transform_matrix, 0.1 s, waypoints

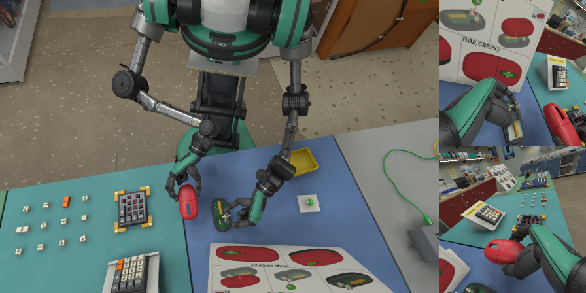R 574 -34 916, 71 27 -65, 35 -94 -1, 53, tips 15 13 124, 24 80 125, 6 81 125, -10 43 56, -22 42 51. L 619 105 911, 16 -81 -57, -92 -33 21, 10, tips 15 -30 124, 16 -64 125, 7 -44 66, -10 -41 58, -21 -40 53. Base. Camera 794 80 1670, -48 -4 -88, -15 99 3
right matrix: 0.609 0.351 0.711 0.574 0.221 -0.937 0.272 -0.034 0.762 -0.008 -0.648 0.916; gripper: 0.053; thumb: 0.015 0.013 0.124; index: 0.024 0.080 0.125; middle: 0.006 0.081 0.125; ring: -0.010 0.043 0.056; little: -0.022 0.042 0.051
left matrix: 0.353 -0.922 0.157 0.619 -0.492 -0.326 -0.807 0.105 0.796 0.208 -0.569 0.911; gripper: 0.010; thumb: 0.015 -0.030 0.124; index: 0.016 -0.064 0.125; middle: 0.007 -0.044 0.066; ring: -0.010 -0.041 0.058; little: -0.021 -0.040 0.053
base: 0.000 0.000 0.000

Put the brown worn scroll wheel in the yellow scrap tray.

right matrix: 0.609 0.359 0.708 0.574 0.222 -0.933 0.283 -0.034 0.762 -0.015 -0.648 0.916; gripper: 0.039; thumb: 0.017 0.042 0.118; index: 0.023 0.065 0.123; middle: 0.007 0.065 0.121; little: -0.021 0.041 0.052
left matrix: 0.348 -0.924 0.160 0.588 -0.483 -0.323 -0.814 0.135 0.803 0.206 -0.559 0.911; gripper: 0.000; thumb: 0.016 -0.039 0.122; index: 0.017 -0.055 0.123; middle: 0.007 -0.044 0.064; little: -0.021 -0.041 0.052
base: 0.000 0.000 -0.001
